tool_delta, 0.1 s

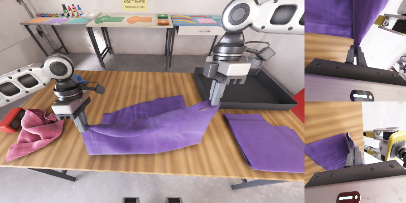R 190 257 236, 2 95 -32, 6 -32 -95, 3. L -242 359 201, 2 94 -33, 6 -33 -94, 8. Base. Head 0 48. Camera 521, 0 74 67, 100 0 0

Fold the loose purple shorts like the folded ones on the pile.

R500481501488500500499 L500488499486500500497
